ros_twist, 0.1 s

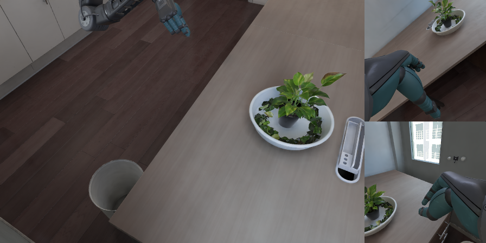R 602 -427 1067, 62 7 -78, 39 -89 23, 1, tips 15 35 124, 16 58 125, 6 44 74, -10 40 66. L 459 -17 1019, 0 -2 -100, -99 10 0, 96, tips 15 12 123, 21 -106 124, 4 -106 125, -13 -107 122. Base. Camera 997 -1124 1558, -34 55 -77, 87 49 -4

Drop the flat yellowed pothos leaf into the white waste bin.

right_twist: {linear: {x: 0.000, y: 0.000, z: 0.000}, angular: {x: 0.00, y: 0.00, z: 0.00}}
right_gripper: {position: 0.002}
right_thumb: {thumb_x: 0.000, thumb_y: 0.000, thumb_z: 0.000}
right_index: {index_x: 0.000, index_y: 0.000, index_z: 0.000}
right_middle: {middle_x: 0.000, middle_y: 0.000, middle_z: 0.000}
right_ring: {ring_x: 0.000, ring_y: 0.000, ring_z: 0.000}
left_twist: {linear: {x: 0.000, y: 0.000, z: 0.000}, angular: {x: 0.00, y: 0.00, z: 0.00}}
left_gripper: {position: 0.096}
left_thumb: {thumb_x: 0.000, thumb_y: 0.000, thumb_z: 0.000}
left_index: {index_x: 0.000, index_y: 0.000, index_z: 0.000}
left_middle: {middle_x: 0.000, middle_y: 0.000, middle_z: 0.000}
left_ring: {ring_x: 0.000, ring_y: 0.000, ring_z: 0.000}
cmd_vel: {linear: {x: 0.021, y: 0.000}, angular: {z: 0.00}}
